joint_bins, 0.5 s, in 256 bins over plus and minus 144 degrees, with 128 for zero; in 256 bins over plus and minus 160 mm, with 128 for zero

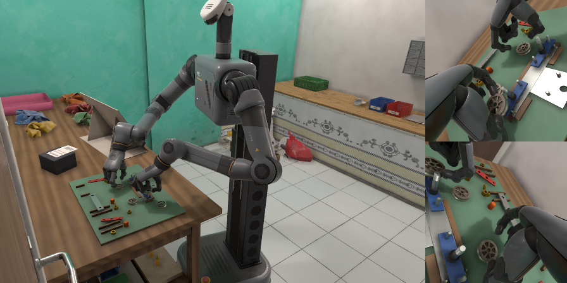R joints 29 38 -59 106 34 -51 16, 506 -11 813, 0 0 -100, 63 78 0, 27, tips 17 16 108, 27 76 109, 6 43 74, -13 40 66. L joints -8 41 -44 130 -4 -66 47, 406 128 830, 0 0 -100, -98 20 0, 19, tips 17 -22 108, 26 -70 109, 6 -45 64, -13 -42 57. Torso joints 696. Base. Camera 569 1180 1511, -35 -85 -40, -93 37 3

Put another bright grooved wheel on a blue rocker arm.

128 127 128 127 127 129 128 74 128 128 128 128 128 128 128 128 128 128 128 128 128 128 128 127 128 129 128 11 128 128 128 128 128 128 128 128 128 128 128 128 128 128 128 128
